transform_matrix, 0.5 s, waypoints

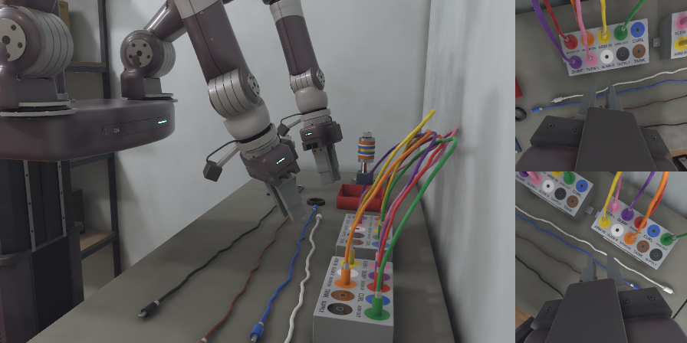R 462 -65 1037, 35 31 -88, 68 -73 2, 22. L 491 225 1035, 28 -7 -96, -34 -94 -3, 22. Base. Camera 612 -810 1257, -27 94 -20, 96 27 0
right matrix: 0.643 0.679 0.354 0.462 0.606 -0.734 0.308 -0.065 0.469 0.017 -0.883 1.037; gripper: 0.022
left matrix: 0.900 -0.336 0.276 0.491 -0.332 -0.941 -0.065 0.225 0.281 -0.033 -0.959 1.035; gripper: 0.022
base: 0.000 0.000 0.000

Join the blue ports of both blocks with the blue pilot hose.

right matrix: 0.577 0.812 0.084 0.407 0.806 -0.583 0.103 -0.081 0.132 0.008 -0.991 1.025; gripper: 0.027
left matrix: 0.771 -0.593 -0.232 0.423 -0.594 -0.801 0.074 0.263 -0.230 0.081 -0.970 1.023; gripper: 0.027
